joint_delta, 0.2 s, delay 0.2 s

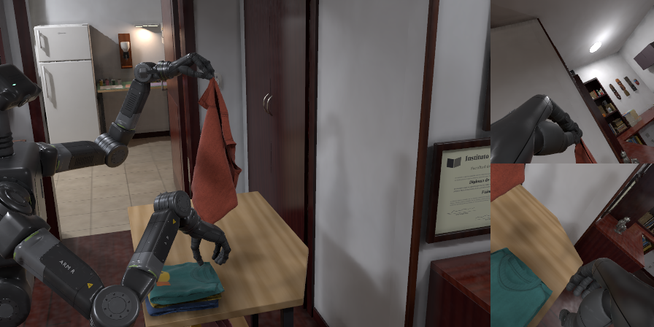R joints 48 34 -41 113 41 -87 40, 492 -128 173, -2 10 -99, 98 22 0, 29, tips 15 25 124, 22 69 125, 4 69 125, -12 69 121, -28 71 109. L joints 77 37 -14 86 68 -57 0, 608 255 616, 71 -48 -52, -48 20 -85, 0, tips 14 -45 125, 22 -50 125, 8 -52 127, -12 -47 122, -27 -49 109. Torso joints 310. Base. Camera 227 -1369 834, 28 91 -30, 95 -30 -3

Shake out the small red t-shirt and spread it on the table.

R500500500500500500500501t500500500i500500500m501501501r500500501l500500500 L513498504490505504491500t507459476i496525487m497514492r500500500l500500500 B500500500
